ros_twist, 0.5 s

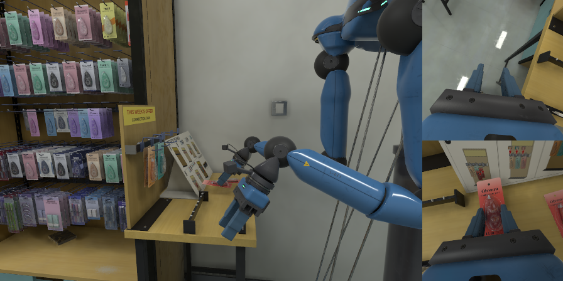R 500 -316 67, 64 -3 -77, -2 -100 3, 36. L 429 195 117, 55 14 -82, 24 -97 0, 40. Base. Camera 384 719 410, 15 -98 -14, -99 -15 -2

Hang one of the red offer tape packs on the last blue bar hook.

right_twist: {linear: {x: 0.088, y: 0.064, z: 0.115}, angular: {x: -0.08, y: -0.68, z: 0.10}}
right_gripper: {position: 0.026}
left_twist: {linear: {x: 0.000, y: 0.000, z: 0.000}, angular: {x: 0.00, y: 0.00, z: 0.00}}
left_gripper: {position: 0.040}
cmd_vel: {linear: {x: 0.000, y: 0.000}, angular: {z: 0.000}}
